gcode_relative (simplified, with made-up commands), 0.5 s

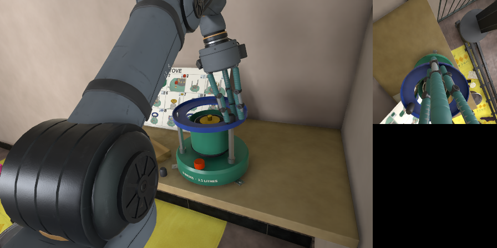R 681 25 235, -6 -24 -97, -96 -25 12, 31. Base. Camera 117 -145 523, 77 45 -46, 45 -89 -11

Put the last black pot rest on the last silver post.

G91 G1 X-0.4 Y1.1 Z9.2 A-0.1 B0.2 C0.0 S45.7
